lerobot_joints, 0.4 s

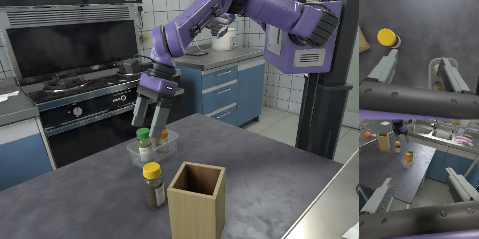R joints 138 66 54 144 56 12 29, 410 -21 1069, 45 85 -27, 88 -37 31, 94. L joints 117 -3 -58 78 -128 54 -39, 579 581 897, 32 27 -91, 67 -74 1, 76. Torso joints 658. Camera 439 1091 1138, 10 -91 -40, -99 -8 -7
{"right_j1.pos": 138.5, "right_j2.pos": 65.8, "right_j3.pos": 53.7, "right_j4.pos": 143.5, "right_j5.pos": 56.0, "right_j6.pos": 12.2, "right_j7.pos": 29.4, "right_grip.pos": 100, "left_j1.pos": 116.6, "left_j2.pos": -2.6, "left_j3.pos": -57.8, "left_j4.pos": 77.7, "left_j5.pos": -127.8, "left_j6.pos": 54.4, "left_j7.pos": -39.3, "left_grip.pos": 81, "t1.pos": 657.7}

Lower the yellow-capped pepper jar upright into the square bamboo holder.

{"right_j1.pos": 138.6, "right_j2.pos": 65.9, "right_j3.pos": 53.5, "right_j4.pos": 143.5, "right_j5.pos": 56.2, "right_j6.pos": 12.1, "right_j7.pos": 29.3, "right_grip.pos": 100, "left_j1.pos": 111.7, "left_j2.pos": 9.1, "left_j3.pos": -63.1, "left_j4.pos": 65.3, "left_j5.pos": -133.9, "left_j6.pos": 62.9, "left_j7.pos": -35.2, "left_grip.pos": 81, "t1.pos": 657.7}
